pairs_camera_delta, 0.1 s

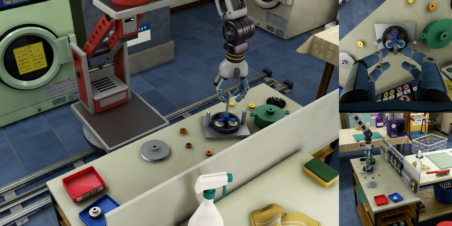R 214 -62 1303, 0 78 63, 100 -6 7, 29, tips 18 -23 146, 18 22 146, -18 23 146, -18 -22 147. Base. Camera 911, 0 -79 -61

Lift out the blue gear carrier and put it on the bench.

position x=+0 y=+33 z=+24 rotation rx=+5.5 ry=-0.3 rz=+0.4 thumb thumb_x=+0 thumb_y=+0 thumb_z=+0 index index_x=+0 index_y=+0 index_z=+0 middle middle_x=+0 middle_y=+0 middle_z=+0 ring ring_x=+0 ring_y=+0 ring_z=+0 | base forward=+0 left=+0 turn_left=+0.0
